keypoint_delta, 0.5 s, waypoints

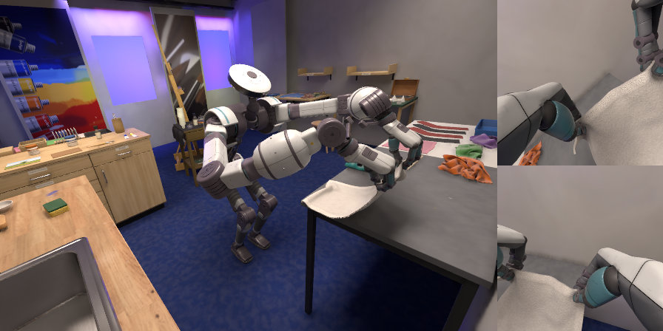R 406 394 664, 37 89 28, 65 -3 -76, 0, tips 22 48 154, 29 66 156, 5 61 154. L 555 396 794, 16 98 12, -65 2 76, 0, tips 23 -52 154, 25 -69 156, 5 -61 155. Base. Camera 1407, -3 41 91, 100 8 0

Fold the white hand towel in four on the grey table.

R521507476496501503496502503t503535485i499477490m502491495 L521507475496499505496499505t502470486i504524490m502510494 B500500500
